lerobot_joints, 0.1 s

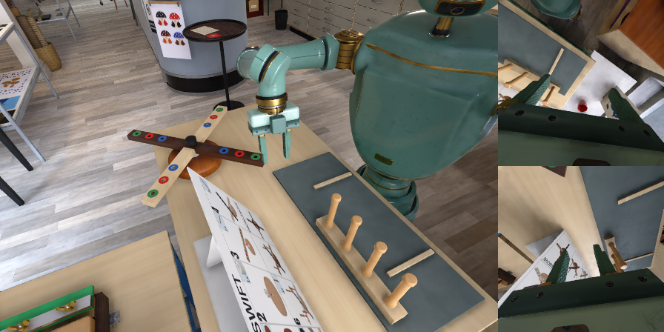R joints 101 35 -70 95 -129 120 138, 549 -139 196, 10 19 -98, -87 49 1, 46. L joints 147 65 -108 112 164 -131 95, 421 326 278, 0 0 -100, 0 100 0, 110. Torso joints 241. Base. Camera 918 186 625, -48 -55 -69, -72 69 -5
{"right_j1.pos": 101.3, "right_j2.pos": 35.1, "right_j3.pos": -70.1, "right_j4.pos": 94.9, "right_j5.pos": -129.2, "right_j6.pos": 119.8, "right_j7.pos": 138.5, "right_grip.pos": 42, "left_j1.pos": 147.3, "left_j2.pos": 64.7, "left_j3.pos": -108.5, "left_j4.pos": 112.1, "left_j5.pos": 163.6, "left_j6.pos": -131.0, "left_j7.pos": 95.3, "left_grip.pos": 100, "t1.pos": 240.6, "forward.pos": 0.0, "left.pos": 0.0, "turn_left.pos": 0.0}

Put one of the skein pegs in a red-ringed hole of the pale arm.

{"right_j1.pos": 100.3, "right_j2.pos": 28.7, "right_j3.pos": -68.9, "right_j4.pos": 94.7, "right_j5.pos": -129.3, "right_j6.pos": 117.8, "right_j7.pos": 141.5, "right_grip.pos": 42, "left_j1.pos": 147.3, "left_j2.pos": 64.7, "left_j3.pos": -108.4, "left_j4.pos": 112.1, "left_j5.pos": 163.6, "left_j6.pos": -131.0, "left_j7.pos": 95.2, "left_grip.pos": 100, "t1.pos": 240.6, "forward.pos": -0.1, "left.pos": 0.0, "turn_left.pos": 0.0}
